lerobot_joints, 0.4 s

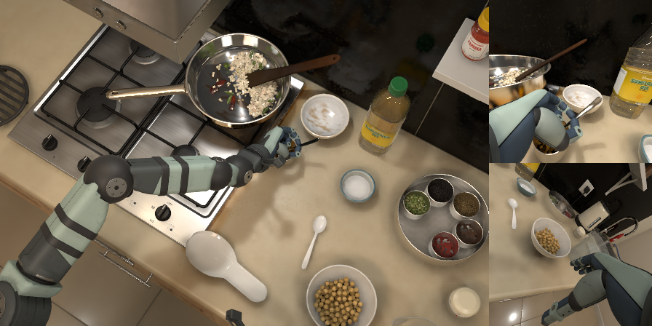R joints 133 -5 57 82 57 -11 -2, 561 34 129, 0 0 -100, 100 0 0, 81, tips 13 -10 103, 18 89 104, 3 90 105, -11 90 102. L joints 119 39 21 70 24 21 45, 703 483 60, 79 -16 -59, -18 -98 1, 0, tips 15 -31 91, 16 -44 92, 5 -38 53, -9 -36 47. Torso joints 691. Camera 464 -82 1388, 7 38 -92, 98 -22 -2
{"right_j1.pos": 133.5, "right_j2.pos": -4.9, "right_j3.pos": 56.6, "right_j4.pos": 81.9, "right_j5.pos": 57.1, "right_j6.pos": -10.8, "right_j7.pos": -2.0, "right_grip.pos": 100, "right_thumb_x.pos": 12.5, "right_thumb_y.pos": -10.3, "right_thumb_z.pos": 103.3, "right_index_x.pos": 17.8, "right_index_y.pos": 89.0, "right_index_z.pos": 104.3, "right_middle_x.pos": 3.3, "right_middle_y.pos": 89.6, "right_middle_z.pos": 105.3, "right_ring_x.pos": -10.6, "right_ring_y.pos": 89.9, "right_ring_z.pos": 102.2, "left_j1.pos": 119.0, "left_j2.pos": 38.8, "left_j3.pos": 21.2, "left_j4.pos": 70.4, "left_j5.pos": 23.5, "left_j6.pos": 20.8, "left_j7.pos": 44.6, "left_grip.pos": 0, "left_thumb_x.pos": 15.2, "left_thumb_y.pos": -30.9, "left_thumb_z.pos": 91.1, "left_index_x.pos": 15.7, "left_index_y.pos": -44.2, "left_index_z.pos": 92.1, "left_middle_x.pos": 5.2, "left_middle_y.pos": -38.2, "left_middle_z.pos": 52.8, "left_ring_x.pos": -8.8, "left_ring_y.pos": -36.2, "left_ring_z.pos": 46.9, "t1.pos": 691.3}

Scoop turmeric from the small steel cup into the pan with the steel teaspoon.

{"right_j1.pos": 133.5, "right_j2.pos": -4.8, "right_j3.pos": 56.6, "right_j4.pos": 81.9, "right_j5.pos": 57.1, "right_j6.pos": -10.8, "right_j7.pos": -2.0, "right_grip.pos": 100, "right_thumb_x.pos": 12.5, "right_thumb_y.pos": -10.3, "right_thumb_z.pos": 103.3, "right_index_x.pos": 17.8, "right_index_y.pos": 89.0, "right_index_z.pos": 104.3, "right_middle_x.pos": 3.3, "right_middle_y.pos": 89.6, "right_middle_z.pos": 105.3, "right_ring_x.pos": -10.6, "right_ring_y.pos": 89.9, "right_ring_z.pos": 102.2, "left_j1.pos": 116.9, "left_j2.pos": 35.0, "left_j3.pos": 22.4, "left_j4.pos": 63.9, "left_j5.pos": 30.1, "left_j6.pos": 12.5, "left_j7.pos": 45.0, "left_grip.pos": 0, "left_thumb_x.pos": 17.2, "left_thumb_y.pos": -39.0, "left_thumb_z.pos": 86.1, "left_index_x.pos": 17.4, "left_index_y.pos": -38.0, "left_index_z.pos": 88.6, "left_middle_x.pos": 5.2, "left_middle_y.pos": -38.2, "left_middle_z.pos": 52.8, "left_ring_x.pos": -8.8, "left_ring_y.pos": -36.2, "left_ring_z.pos": 46.8, "t1.pos": 691.2}
